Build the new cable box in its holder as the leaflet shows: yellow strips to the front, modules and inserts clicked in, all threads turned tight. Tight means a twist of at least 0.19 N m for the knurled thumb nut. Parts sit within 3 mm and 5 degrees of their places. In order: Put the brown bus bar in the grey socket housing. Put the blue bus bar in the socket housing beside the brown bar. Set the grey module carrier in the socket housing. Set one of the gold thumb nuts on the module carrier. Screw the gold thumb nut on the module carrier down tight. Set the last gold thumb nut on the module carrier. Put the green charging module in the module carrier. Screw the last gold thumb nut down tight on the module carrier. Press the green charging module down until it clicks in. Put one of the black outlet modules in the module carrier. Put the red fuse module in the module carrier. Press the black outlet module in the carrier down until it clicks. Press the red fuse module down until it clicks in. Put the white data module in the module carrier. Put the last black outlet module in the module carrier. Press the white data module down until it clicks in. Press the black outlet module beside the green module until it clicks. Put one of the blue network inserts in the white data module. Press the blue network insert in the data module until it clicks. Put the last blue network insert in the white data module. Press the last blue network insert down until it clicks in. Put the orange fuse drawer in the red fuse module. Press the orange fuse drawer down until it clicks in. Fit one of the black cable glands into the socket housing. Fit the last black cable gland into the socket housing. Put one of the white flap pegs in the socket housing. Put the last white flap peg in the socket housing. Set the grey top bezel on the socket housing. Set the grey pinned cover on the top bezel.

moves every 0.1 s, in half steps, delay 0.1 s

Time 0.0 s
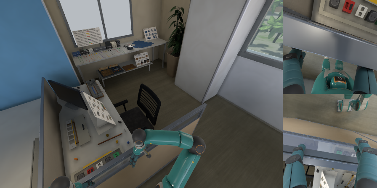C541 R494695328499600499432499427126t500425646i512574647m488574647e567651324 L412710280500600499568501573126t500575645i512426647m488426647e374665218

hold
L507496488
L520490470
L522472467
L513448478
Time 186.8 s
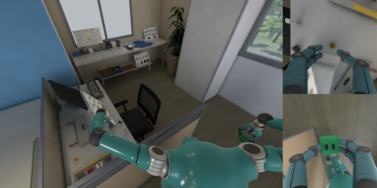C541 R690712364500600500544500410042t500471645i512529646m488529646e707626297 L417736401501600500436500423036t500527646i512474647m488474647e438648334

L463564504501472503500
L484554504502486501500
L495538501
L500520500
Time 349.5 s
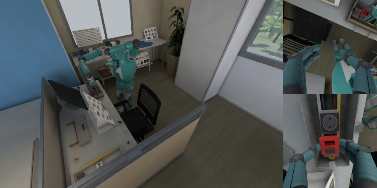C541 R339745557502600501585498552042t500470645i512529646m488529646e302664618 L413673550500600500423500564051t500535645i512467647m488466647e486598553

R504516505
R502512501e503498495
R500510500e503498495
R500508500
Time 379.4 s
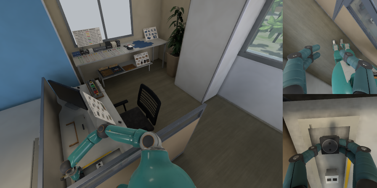C541 R381756314500600500448500585042t500471645i512529646m488529646e436671358 L420673238500600500529500596051t500535645i512467647m488466647e451598172

R500446500
R500422500502504501500
R506410501500508500500
R520408510500518500500
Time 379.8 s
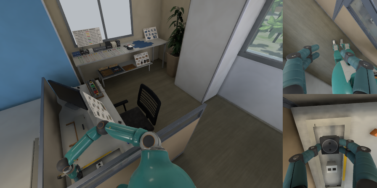C541 R381743314499600500449499586042t500471645i512529646m488529646e435665360 L420673238500600500529500596056t500537645i512464647m488464647e451598172

R537418520500528500500
R545430522498534499500
R545438522498536499500
R545444522501538498500e526456539
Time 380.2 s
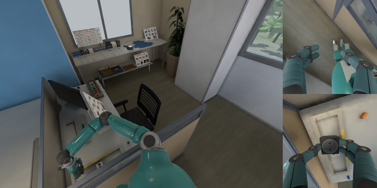C541 R389725318499600499469500595042t500471645i512529646m488529646e440654370 L420673238500600500529500596056t500537645i512464647m488464647e451598172

R545442522501538498500
R545442522501538498500
R545442522498538499500
R545442522498538499500
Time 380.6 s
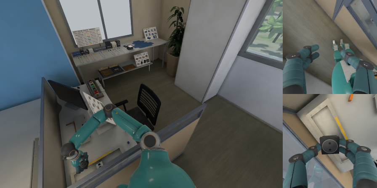C541 R400712323499600500498500600042t500471645i512529646m488529646e446644379 L420673238500600500529500596056t500537645i512464647m488464647e451598172

R545442522501538498500
R545442522501538498500
R546442520500538500500
R545444522500536500500
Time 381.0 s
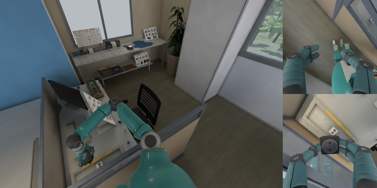C541 R410699328499600500527500596042t500471645i512529646m488529646e455637386 L420673238500600500529500596056t500537645i512464647m488464647e451598172

R545444522499536497500
R545442522499538497500e543464521
R545442522500538500500
R545442522500538500500
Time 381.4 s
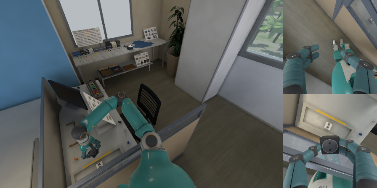C541 R420686333500600500554500584042t500471645i512529646m488529646e464630391 L420673238500600500529500596056t500537645i512464647m488464647e451598172

R543444521501536498500
R536454517501530498500
R525468513501522498500
R513484505
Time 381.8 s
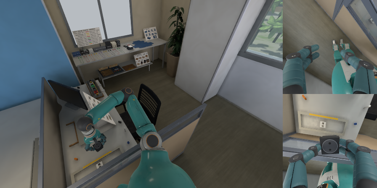C541 R429675337500600500573500568042t500471645i512529646m488529646e474624395 L420673238500600500529500596056t500537645i512464647m488464647e451598172

R503494502500502500500
hold
hold
hold
B500501495
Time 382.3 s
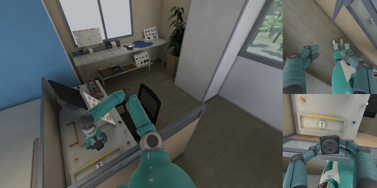C541 R430674337500600500575500567042t500471645i512529646m488529646e475624396 L420673238500600500529500596056t500537645i512464647m488464647e451598172

B500503485
B501506475
B501508465
B502510456
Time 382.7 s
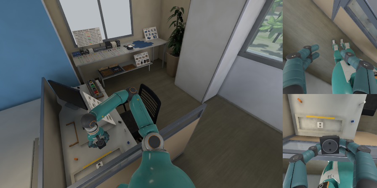C541 R434674340500600500578500562042t500471645i512529646m488529646e480624396 L418673242500600500534501594056t500537645i512464647m488464647e447598174

B502512447
B503514441
B503515433
B503516429
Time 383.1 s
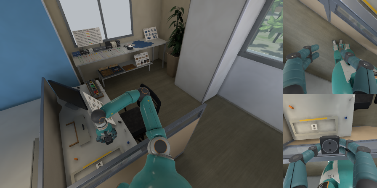C541 R445674347500600500588500548042t500471645i512529646m488529646e499624394 L413673253500600500549501587056t500537645i512464647m488464647e431598180

B503517425
B504517423
B504517422
B503517422
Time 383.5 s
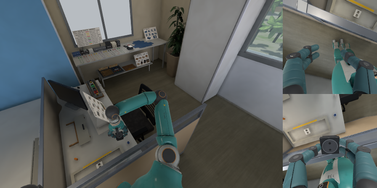C541 R462674353500600500596500527042t500471645i512529646m488529646e525624386 L410673268500600500568501573056t500537645i512464647m488464647e411598194

B503517423
B503517427
B503516432
B503514438
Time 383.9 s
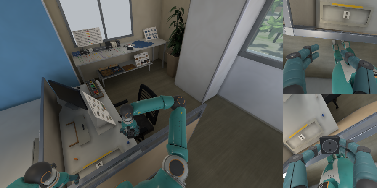C541 R480674354500600500600500504042t500471645i512529646m488529646e550624372 L410673284500600500583501555056t500537645i512464647m488464647e393598212

B503512444
B502511452
B501509461
B501507470
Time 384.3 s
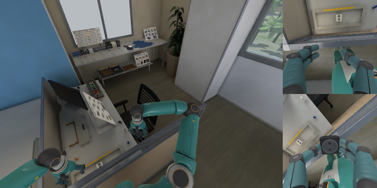C541 R493674353500600500599500487042t500471645i512529646m488529646e566624359 L412673296500600500591501541056t500537645i512464647m488464647e383598228

B501504480
B500502491
hold
hold
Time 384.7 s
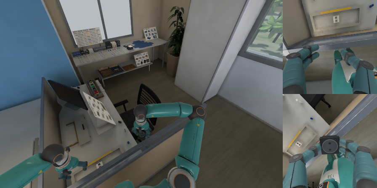C541 R497674353500600500598500482042t500471645i512529646m488529646e571624353 L413673299500600500593500536056t500537645i512464647m488464647e380598234

hold
hold
L483514518498482499500
L468528534497464498500
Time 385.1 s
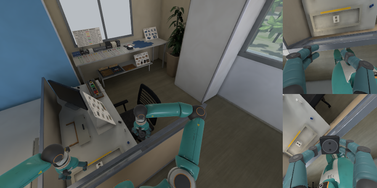C541 R497674352500600500598500482042t500471645i512529646m488529646e571624353 L413673300500600500592500538056t500537645i512464647m488464647e380598234

L457542549497450498500
L453552556497438498500
L460562555496432500500e510516562
L470570554496434500500e514518566
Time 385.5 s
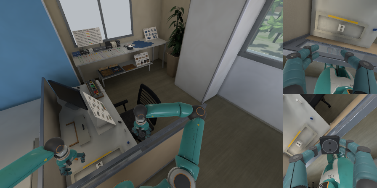C541 R497674352500600500598500482042t500471645i512529646m488529646e571624353 L403684311502600496569501573056t500537645i512464647m488464647e380601243

L481576552496434500500e516522568
L490584548495434501500e515532572
L501584545496436502500e517536569
L510592541495434501500e523542572
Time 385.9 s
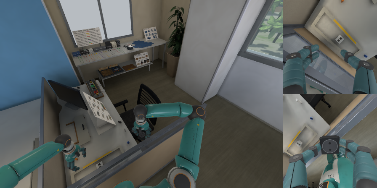C541 R497674353500600500598500482042t500471645i512529646m488529646e571624353 L400701322504600493524506597056t500537645i512464647m488464647e384607259

L520598537495436501500e519554570
L527600532493438503500e513566564
L534600529493442503500
L537598527495446504500
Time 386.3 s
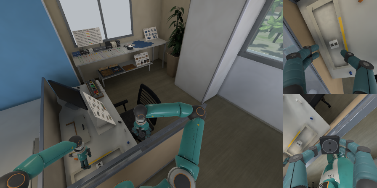C541 R497674352500600500598500482042t500471645i512529646m488529646e571624353 L405723330506599489476512596056t500537645i512464647m488464647e388619275

L534594518496456502500
L525586513499468502500
L512564507499482502500
L503540502
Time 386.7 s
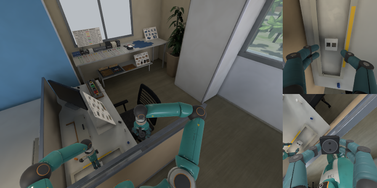C541 R497674352500600500598500482042t500471645i512529646m488529646e571624353 L412743333507599488448514584056t500537645i512464647m488464647e394633286

L500520500
hold
hold
L501500498
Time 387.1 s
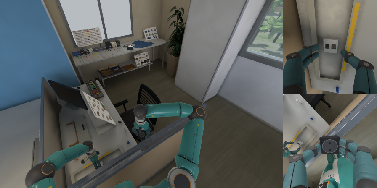C541 R497674352500600500598500482042t500471645i512529646m488529646e571624353 L412746333507599488447514584056t500537645i512464647m488464647e395637288

hold
hold
hold
L499524497501498498500
L500548496501496498500
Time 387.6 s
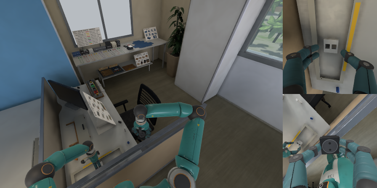C541 R497674352500600500598500482042t500471645i512529646m488529646e571624353 L412747333507599488447514584056t500537645i512464647m488464647e395637288

L501552494500496500500
L501536498
L502520501
hold
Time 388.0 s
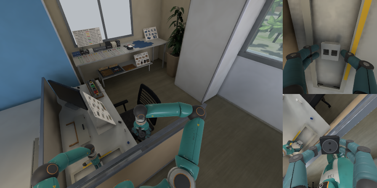C541 R497674352500600500598500482042t500471645i512529646m488529646e571624353 L412757332508599488446514583056t500537645i512464647m488464647e395644289

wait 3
Lt500495500i500505500m500505500
hold
Lt500495500i500505500m500505500
Lt500495500i500505500m500505500
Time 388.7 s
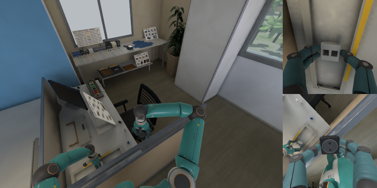C541 R497674352500600500598500482042t500471645i512529646m488529646e571624353 L412757332508599489446514583050t500534645i512467647m488467647e395645289

Lt500495500i500505500m500505500
Lt500499500i500501500m500501500
Lt500489497i500509498m500508498
Lt500478493i500517495m500517495
Lt500470489i500523493m500523493
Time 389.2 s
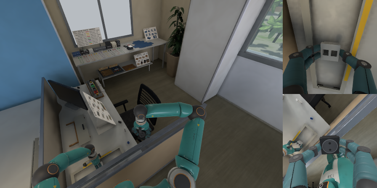C541 R497674352500600500598500482042t500471645i512529646m488529646e571624353 L412757332508599489446514583044t500531645i512470647m488470646e395645289

hold
Lt500471489i500523493m500523493
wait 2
R519500504500510500500 L500474500
R542500508500520500500 L500446500
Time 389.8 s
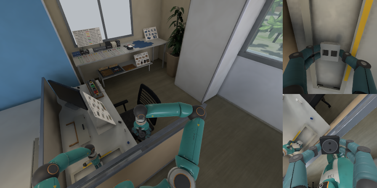C541 R497674353500600500598500482042t500471645i512529646m488529646e571624353 L412757332508599488446514583042t500530645i512471646m488471646e395645289

R561498511500526500500 L500422500
R572500512500532500500 L498416499500504500500
R573500513500536500500 L487432502500526500500
R573500513500536500500 L476458502498550499500
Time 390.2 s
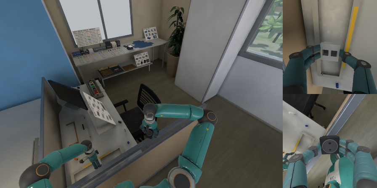C541 R511674355500600500592500460042t500471645i512529646m488529646e583625347 L411740333507599489449513585042t500530645i512471646m488471646e394633286

R573500513500534500500 L468480502497562501500
R575500514500534500500 L467494501499566502500
R575500514501536498500 L467500501500566500500
R571500514501534498500 L467500501500566500500
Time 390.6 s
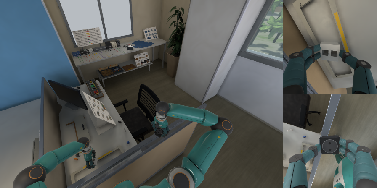C541 R528674358500600500578500437042t500471645i512529646m488529646e596627335 L404736333501599486494514599042t500530645i512471646m488471646e391632283

R558498511500528500500 L467500501499564502500
R543500507500520500500 L466500503499566502500
R521500503499510497500 L466500503499566502500
L467500501500566500500
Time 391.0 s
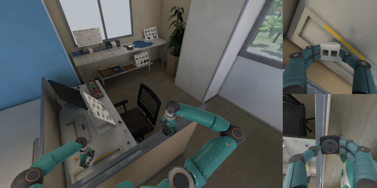C541 R539674360500600500564500423042t500471645i512529646m488529646e604628325 L397736333494599487542514589042t500530645i512471646m488471646e388635282

R499500502500500500500 L467500501500566500500
L467500501500566500500e488500488
L469500500500564500500
L467498501501566503500
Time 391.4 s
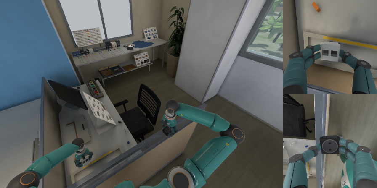C541 R539674360500600500564500423042t500471645i512529646m488529646e604628325 L390736334489599491580514558042t500530645i512471646m488471646e384636279

L465500500499566502500
L467500501500566500500
L467500501500566500500
L466500498499566502500
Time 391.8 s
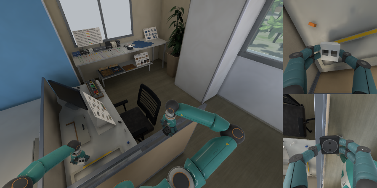C541 R539674360500600500564500423042t500471645i512529646m488529646e604628325 L382736335486599498598514511042t500530645i512471646m488471646e380637275

L468500499499564502500
L467500501500566500500
L465500500500566500500e481506477
L465500500500566500500
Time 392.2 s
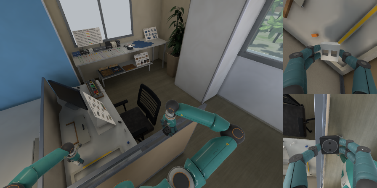C541 R539674360500600500564500423042t500471645i512529646m488529646e604628325 L375736335487599505591514462042t500530645i512471646m488471646e375638269

L464498502500566500500
L465500500499564502500
L474500501499552502500
L481500500500536500500
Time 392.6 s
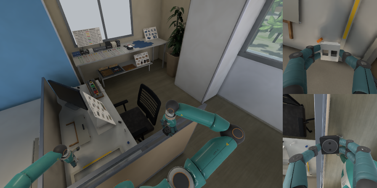C541 R539674360500600500564500423042t500471645i512529646m488529646e604628325 L367736335490599511563514424042t500530645i512471646m488471646e371641264

L491500499500520500500
L497500498
hold
hold
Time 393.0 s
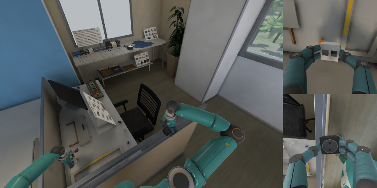C541 R539674360500600500564500423042t500471645i512529646m488529646e604628325 L365736335492599512553514416042t500530645i512471646m488471646e370643262

hold
B500497495
B500493487
B499488477
B499483467
B499478459
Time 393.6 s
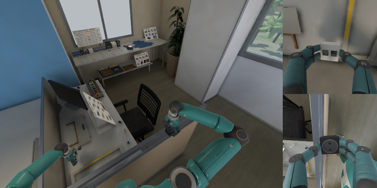C541 R546674360500600500561500421042t500471645i512529646m488529646e609628322 L371736341493599512550514415042t500530645i512471646m488471646e373642269

B499474452
R502500501 B498471445
B497468439
L503498499 B497466436
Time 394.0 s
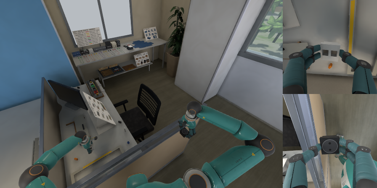C541 R572674356500600500549500413042t500471645i512529646m488529646e629628310 L396736363494599513537514408042t500530645i512471646m488471646e387643291

B497465433
B497464432
B497464432
B497465433
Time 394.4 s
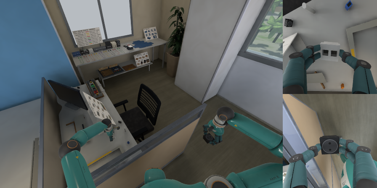C541 R607674344500600500530500405042t500471645i512529646m488529646e653628287 L437736387497599514518514403042t500530645i512471646m488471646e413643318

Rm500478494 B498467437
B498469442
B498472447
B498476452
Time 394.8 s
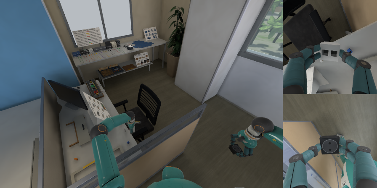C541 R638674326500600500511500401042t500471645i512529646m488529646e672628261 L479736402500599514498514401042t500530645i512471646m488471646e442642339

B499479459
B499484469
B499488478
B500493488
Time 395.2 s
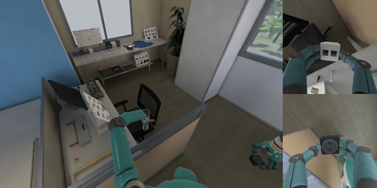C541 R655674312500600500498500400042t500471645i512529646m488529646e681628243 L508736407501599514485514402042t500530645i512471646m488471646e463642349

hold
B502499500
B504497500
B507494499
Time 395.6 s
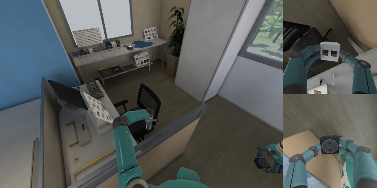C541 R658674309500600500496500400042t500471645i512529646m488529646e682628240 L512736408502599514483514402042t500530645i512471646m488471646e467642351

B510491499
B512489499
B515487499
B517485499
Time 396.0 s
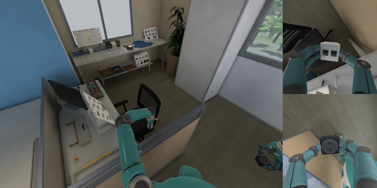C541 R662674312500600500496500400042t500471645i512529646m488529646e686628243 L517736411502599514483514402042t500530645i512471646m488471646e471642355

B519483499
B521481499
B523479499
B525477499
